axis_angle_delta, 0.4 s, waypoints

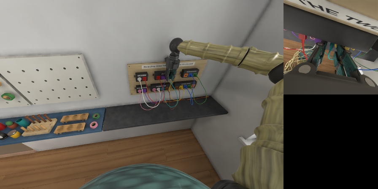R 754 -314 1051, 0 0 -100, 2 -100 0, 30. Base. Camera 134 -12 1433, 76 -10 -65, -13 -99 0

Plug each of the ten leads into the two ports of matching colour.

position: -1.3 -0.1 1.6; rotation: 0.04 -0.01 1.00 0.5
base: 0.0 0.0 0.0
